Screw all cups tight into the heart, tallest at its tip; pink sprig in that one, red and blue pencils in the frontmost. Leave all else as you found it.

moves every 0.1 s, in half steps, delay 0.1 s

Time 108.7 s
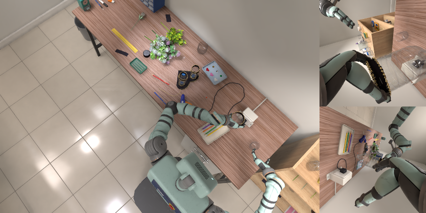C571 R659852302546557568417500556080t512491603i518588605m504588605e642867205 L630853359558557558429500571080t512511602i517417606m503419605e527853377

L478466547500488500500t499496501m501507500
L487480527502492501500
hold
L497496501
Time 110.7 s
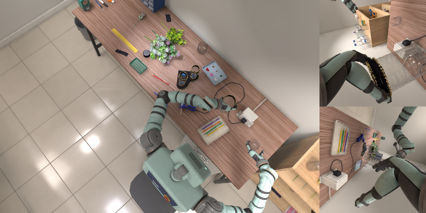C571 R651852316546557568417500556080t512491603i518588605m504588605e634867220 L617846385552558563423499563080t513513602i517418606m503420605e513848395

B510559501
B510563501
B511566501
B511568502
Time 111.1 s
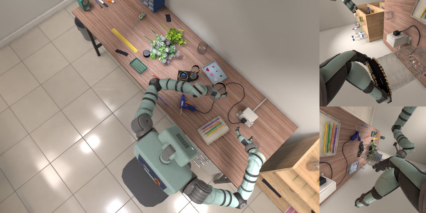C571 R637852338545557568417500555080t512491603i518588605m504588605e621867242 L603846407551557564423499563080t513513602i517418606m503420605e500847417

B511568502
B511567501
B511564501
B510560502
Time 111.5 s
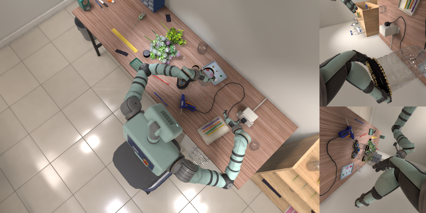C571 R620852365545557568416500555080t512491603i518588605m504588605e605867268 L586846434551558564422500563080t513513602i517418606m503420605e483847443

B509556502
B509551501
B508544500
B506536501
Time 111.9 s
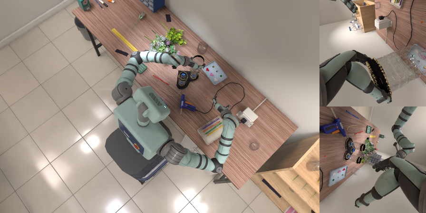C571 R605852390545557568416500555080t512491603i518588605m504588605e589867294 L571846458551558564422500563080t513513602i517418606m503420605e467847468

B504528501
B503520500
B502511500
hold
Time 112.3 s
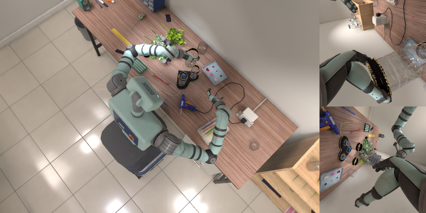C571 R599852399545557568416500555080t512491603i518588605m504588605e585867302 L565846468551558564422500563080t513513602i517418606m503420605e462847476

hold
Lt498495501m501506500
hold
hold
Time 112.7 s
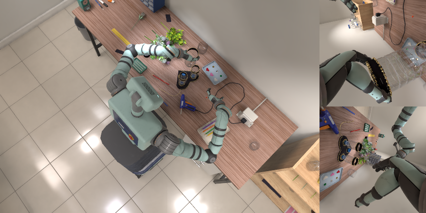C571 R600852399545557569416500555080t512491603i518588605m504588605e585867303 L565846468551557564422499562080t513513602i517418606m503420605e462847476

hold
hold
hold
R488508505497494494500t500506501i500498500m500498500 L496498500500502500500
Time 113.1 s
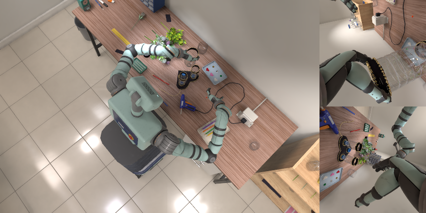C571 R599852400545557569416500554080t512491603i518588605m504588605e585867303 L565846468551558564422500562080t512513602i518418606m504420605e462847476

R474522518489484487500t500509501i500495501m500495500 L493500505500504500500
R456538530482474479500i500495500m500495500 L489500508500504500500
R441552540478466470500t500506500i500494500m500495500 L489500508500506500500
R436558542475460466500t500506500m500495500 L490502506499506502500
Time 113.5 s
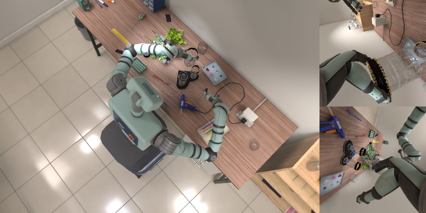C571 R594857403543558569411512544072t513499604i518583605m504584605e585867306 L564846469552558563423499564080t512513602i518418606m504420605e460848477

R437558540475458463500t500506500i500495500m500495500e506496560 L492502507499504502500
R438554537475458463500t500507500i500495500m500495500e504496564 L493502505500504500500t500495501
R439548532476458464500t500506500i500495500m500495500e503492561 L491502504500506500500
R442544527477458462500t500505500i500495500m500495500e500492557 L490502506500506500500
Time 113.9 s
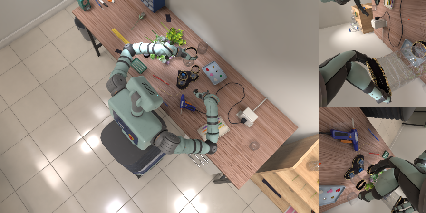C571 R581871413537560571410543511060t513505604i518577605m504578605e587866318 L562847470554558561426499567080t512513602i518418606m504420605e458848477

R444542522479458463500t500505500i500495500m500495500 L489504508500504500500
R448538519479458463500t500505500i500495500m500495500 L488508509500504500500
R453534515482458463500t500504500i500495500m500495500 L488510509500506500500
R457532512482458463500t500504500i500495500m500495500 L488510509501506498500
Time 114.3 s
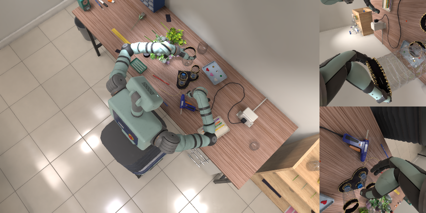C571 R568881418532562572429566475048t513511604i518571605m504572605e586864330 L560849472556558558429499570080t513512602i518418606m504420605e454848478

R457528511482456463500t500503500i500495500m500495500 L489512508501506498500
R461526508483456461500t500503500i500495500m500495500 L489512508500506500500
R465524506485458462500t500503500i500495500m500495500e485494547 L488512509500504500500
R468520505485458462500t500503500i500495500m500495500e484494546 L486510508501504498500
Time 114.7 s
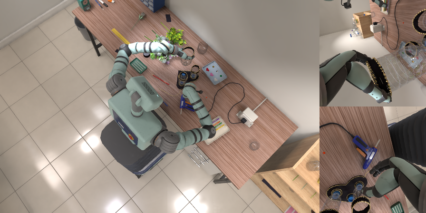C571 R559888421526563573464577447038t513515604i517565605m504566605e585861341 L558852475559558556432499573080t513512602i518418606m504420605e450850478

R469518506483458461500t500503500i500495500m500495500e485490544 L489510508501504498500
R474516506484458459500t500503500i500495500m500495500 L494514503500504500500
R477514504486460460500t500504500i500495500m500495500 L497520498
R480510503486460460500t500504500i500495500m500495500 L500522496
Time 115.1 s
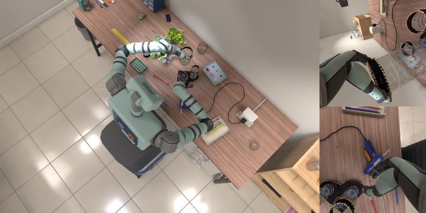C571 R553893423522564573507574433029t513518604i517559605m504560605e581859351 L556856477562557554434500575080t513512602i518418606m504420605e447851478

R480508503484460459500t500504500i500495500m500495500 L500520496
R483508502485460457500t500504500i500495500m500495500 L499520497
R485506503485460457500t500504500i500495500m500495500 L499520497
R485502503485462457500t500504500i500495500m500495500e484472537 L499520497
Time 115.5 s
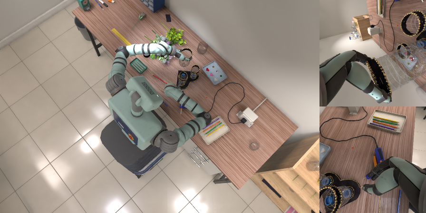C571 R549896424520566572550557434018t513523604i517553605m504554605e578855359 L556861477562557554434500575080t513512602i518418606m504420605e446854477

R486500504485462457500t500504500i500496500m500495500e485454544 L499520497
R488500505485462457500t500504500e483452543 L499516497
R488498505485464457500t500505500e477452542 L500512496
R489496503486464456500t500502499i500498499e472462537 L500510496
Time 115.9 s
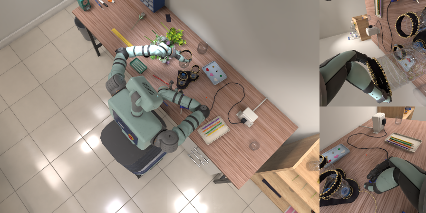C571 R545897426522568570585523452008t513528604i517548605m504548605e573843371 L556867477562557554434500575080t513512602i518418606m504420605e445858475

R492500507486464456500t501511496i500492497m500496498e478492524 L497508496
R497520519487466458500t500502499i500498499m500499499e480526512 L499508497
R504544530489472462500t501510497i500494498m500497499 L501506498
R511564538492482477500t502517493i499490496m500495498 L502506497
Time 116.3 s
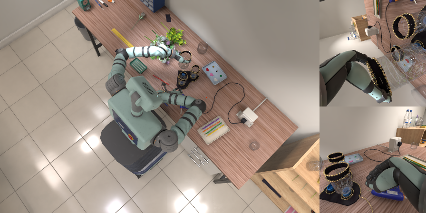C571 R544899429525567570596492473000t513534603i518543604m504546604e569843374 L556869477562557554434500575080t513512602i518418606m504420605e445859475

R515572543498492492500t503523489i499485493m500492497 L500506496
R513558535t502514493i499490495m500496498 L497506496
R509538521t500492503i501505501m500504502 L497506496
R504518509m500505502
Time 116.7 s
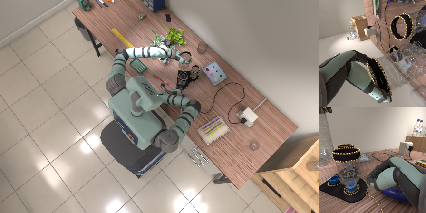C571 R547913438527567569596480482000t512539601i517544604m504543603e562851376 L556871477562557554434500575080t513512602i518418606m504420605e444860475

hold
hold
hold
hold
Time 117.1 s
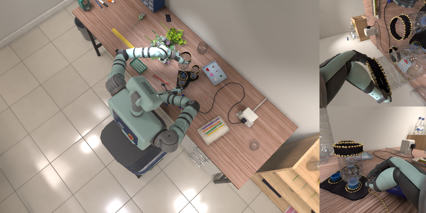C571 R548916439526567570596481482004t512531604i518548605m504547605e561852377 L556872477562557554434500575080t513512602i518418606m504420605e444860474

Rt501500500i500499500
L502496497
hold
L500496496
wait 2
R502502501 L500500496
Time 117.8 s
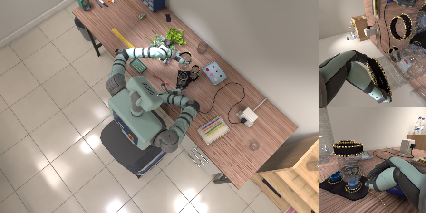C571 R548916439526567570596481482004t513531604i518547605m504547605e561852377 L556872476562557554434500575080t513512602i518418606m504420605e445860474

R504508505500498500500 L501506494
R510514510 L502516492
R515520515500496500500 L505524491
R515524518500496500500 L505526491
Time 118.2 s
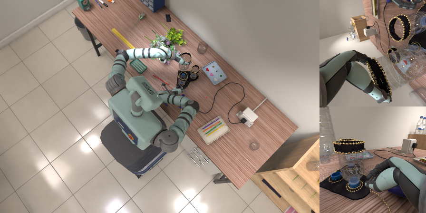C571 R549919442526567570597481483004t513531604i518547605m504547605e560853377 L557875476562558554434500575080t513512602i518418606m504420605e445863473

R515524515500496500500 L503526490
R510522510 L503526490
R506518506 L503524490
R502512501 L503518490
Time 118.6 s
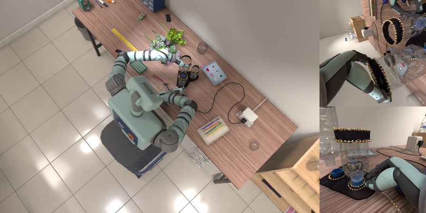C571 R552925445524567570597481485004t513531604i518547605m504547605e557856378 L558881474562557554434500575080t513512602i518418606m504420605e445867471

R499510497 L502510492
R500506496
R500508496
L501498498
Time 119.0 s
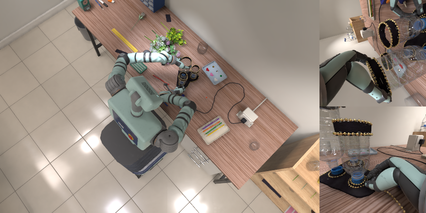C571 R552927445524567570597480485003t513531604i518547605m504547605e556856378 L558884473562557554434500575080t513512602i518418606m504420605e445868471

hold
hold
R499504497m499501502
hold
L500500496
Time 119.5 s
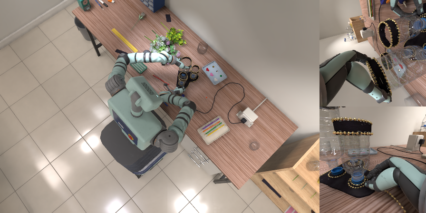C571 R552927445524567570597480485003t513531604i518547605m504547604e556857378 L558884473562557554434500575080t513512602i518418606m504420605e445868471

L501506489502500497500
Rm499502502 L502508488
L501506489503500499500
L500504491503500499500
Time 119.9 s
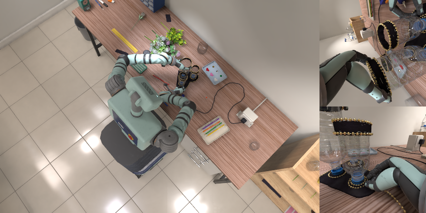C571 R552927445524567570597480485003t513531604i518547605m504547605e556857378 L558885472562556555434500575080t513512602i518418606m504420605e445870469

L500502496
Rm499503503 L501500498
hold
hold
hold
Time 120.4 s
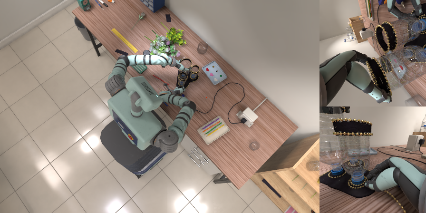C571 R552927445524567570597480485003t513531604i518547605m503546605e556857378 L558886471563555555434500575080t513512602i518418606m504420605e445871469

hold
Rm499504502
L502498501
hold
L501498498
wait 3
Rm499504502 L500500496
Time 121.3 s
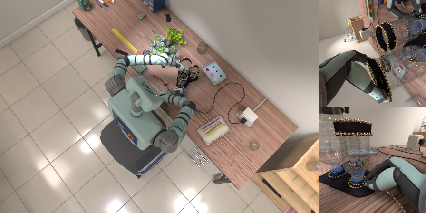C571 R552927445524567571597480485004t513531604i518547605m503547605e556857378 L558887472563555555434500575080t513512602i518418606m504420605e445871469

hold
L501500498
L501500498
L501502498
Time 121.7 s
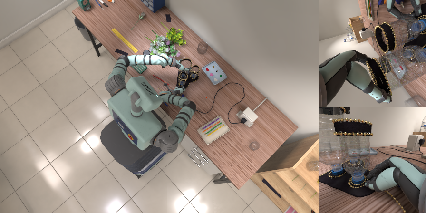C571 R552927445524567570597480485004t513531604i518547605m503548605e556857378 L558887471563555555434500575080t513512602i518418606m504420605e445871468

hold
L501500498e500506496
Rm499502502 Le500506496
hold
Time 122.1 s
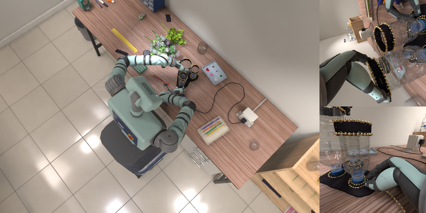C571 R552927445524567571597480485004t513531604i518547605m503548605e556857378 L558888471563555555434499575080t512512602i518418606m504420605e445872468

hold
Rm499502502 L498502499500516500500
L496502500500534500500e491454529
L495502504499538502500
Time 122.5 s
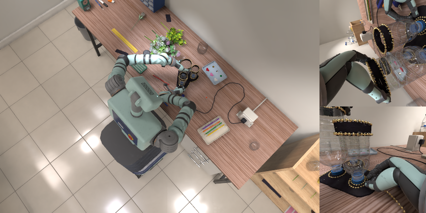C571 R552927445524567571597480485004t513531604i518547605m503548606e556857378 L558888471567555550441499581080t511512602i517418606m503420605e445870469

Rm499502502 L494502506499538502500
Rm499501502 L497502505500538500500
L497500505500538500500
L497500505500538500500
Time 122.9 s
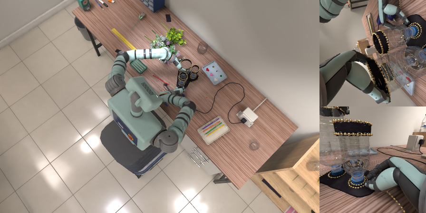C571 R552927445525566571597480485004t513531604i518547605m503548606e556857378 L558888471578555529466499594080t511512602i517418606m503419605e445863473

L498500503500538500500
Rm499502501 L497500505500538500500
L499500506500538500500
L500500504500538500500t503495501m500507500
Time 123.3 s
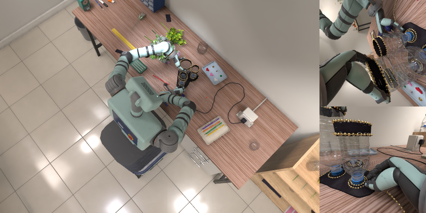C571 R552927445525567571597480485004t513531604i518547605m503547606e556857378 L557888472583555505494500600080t511512602i517418606m503419605e451864472

L500500504502538501500
L500500504502538501500
L500498504500536500500e564486487
Rm500501501 L501500503500522500500
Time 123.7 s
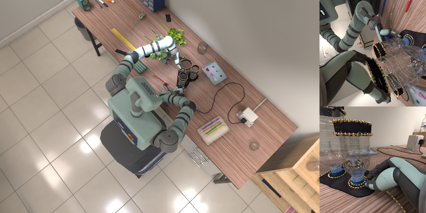C571 R552927445525567571597480485004t513531604i518547605m503548605e556857378 L557888472582555481523499597080t512512602i517418606m503419605e462860472

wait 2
Lt501497501i500504501m500505500
Lt500499500i500501500m500502500
Lt500501500i500499500m500499500
Lt500501499m500499500
Rm499501501 Lt501502499i500498500m500498500
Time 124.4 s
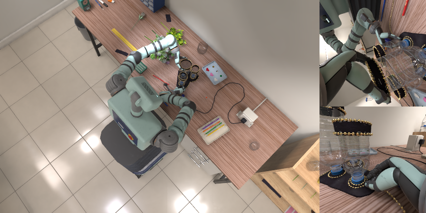C571 R552927445524567570597480485004t513531604i518547605m504548605e556857378 L557888472580554476529499596080t511513601i517416606m503418605e467860470

Lt499502499i500498500m500498500
Lt501504498i500494498m500493500
Lt501509495i501486492m501484495
Li501485491
Lt500504497i501490493
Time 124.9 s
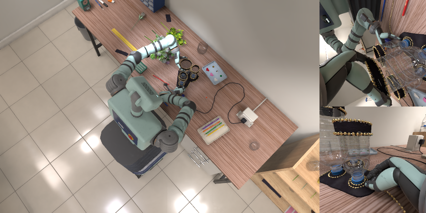C571 R552927445524567570597480485004t513531604i518547605m504548605e556857378 L557888473580555476529499596080t512518599i517409604m503410604e467860470

L499496497501498503500t501499500i500497498m500497498
L502494497503480515500t501497502i500501501
L505494496506458531500t502498502
L504492493505450537500t501498501
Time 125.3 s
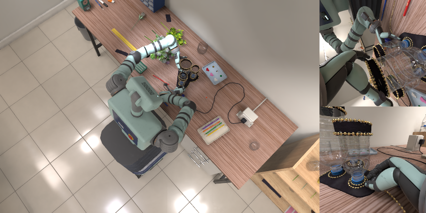C571 R552927445524567570597480485004t513531604i518547605m503547605e556857378 L557888473579559482523500597080t513521597i518400598m503401600e465859471

L504492493500450537500t500499501
L507492495496450537500
L509494496494450536500t499500500
L508494498490450535500
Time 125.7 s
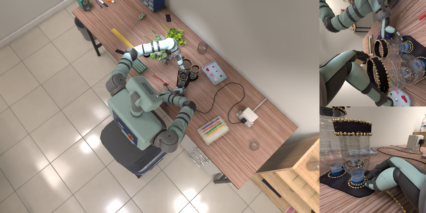C571 R552927445524567570597480485004t513531604i518547605m503547605e556857378 L557888473560579509484500599080t513520598i518401598m503401600e460855475

L505492498486450533500
L507492499484450532500
Rm499502502 L507494499480450532500
L509494500476450530500
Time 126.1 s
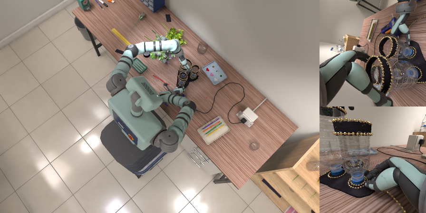C571 R552927445524567570597480485003t513531604i518547605m503547605e556857378 L558887473528594519444500583080t513520598i518401599m503401600e464846476

L508494502474448527500
L505494503473448524500
L503496502473446519500
L503498502483430511500e486472508
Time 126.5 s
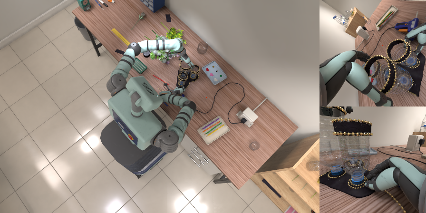C571 R552927445524567570597480485003t513531604i518547605m503547605e556857378 L559887474504600505416500555080t513520598i518401599m503401600e467841476

L503496499494414503500
Rm499503502 L499496497498408499500
L498498495498406499500
L502496497500404500500
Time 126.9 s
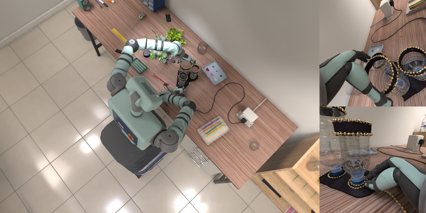C571 R552927445524567570597480485003t513531604i518547605m503547605e556857378 L559887474500600500400500503080t513520598i518401599m503401600e463834479

L503496499500404500500
L503498499500404500500
L501498498500404500500
L501496498502404501500
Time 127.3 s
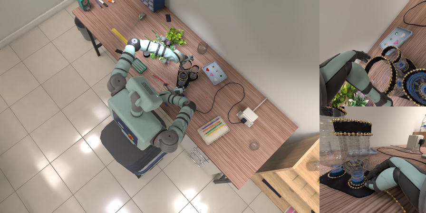C571 R552927445524567570597480485004t513531604i518547605m503547605e556857378 L559887474500600499429499429080t513520598i518401599m503401600e472830476

L501496498502404501500
L501498498502402501500
L501498498501410503500
Rm500503502 L500496496501444503500
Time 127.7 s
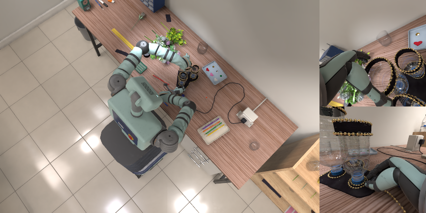C571 R552927445524567570597480485004t513531604i518547605m503547605e556857378 L559887474501600499486500401080t513520598i518401599m503401600e484829470

hold
L498498499
hold
hold
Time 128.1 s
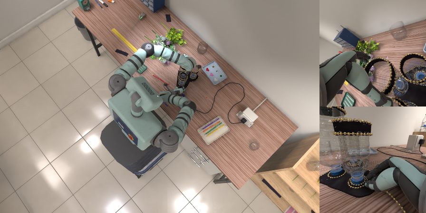C571 R552927445524567570597480485004t513531604i518547605m504548605e556857378 L559887474500600500510500401080t513520598i518401599m503401600e489827466

Rm499502502
Lt500496502i500505503m500505503
hold
Lt500496502i500505503m500505503
Li500505503m500505503
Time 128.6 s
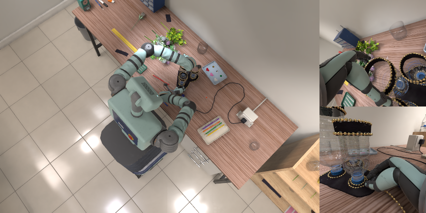C571 R552927445524567571597480485004t513531604i518547605m504548605e556857378 L559887474500600500510500401080t513517599i518405601m503404602e490827466

Lt500499501i500504503m500505503
Rm499502502 Lt500499501i500505503m500505502
Lt500498501i500506502m500506500
Lt500495502m500505500
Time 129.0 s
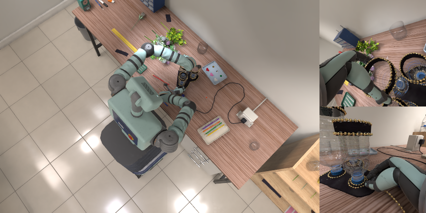C571 R552927445524567571597480485004t513531604i518547605m504548606e556857378 L559887474500600500510500401080t513515601i518409604m503410605e490827466

Lt500495502i500499500m500505500
Rm499501501 Lm500506500
Lt500498500i500506501m500501500
Lt500493502i500511503m500503501
Lt500487503i500513503m500505501
Lt500485503m500507500
Rm499501501 L499498497500524500500
L501500498500568500500
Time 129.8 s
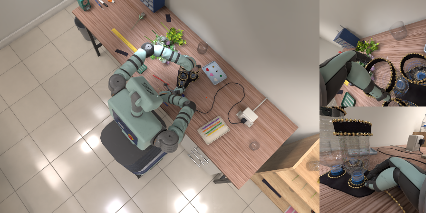C571 R552927445524567571597480485004t513531604i518547605m503548605e556857378 L559887474500600500508500400080t513510603i518415605m503416605e488828467

L501500498500598500500
L498500499500606500500
L498500499498608499500e423514535
L500502500498608499500
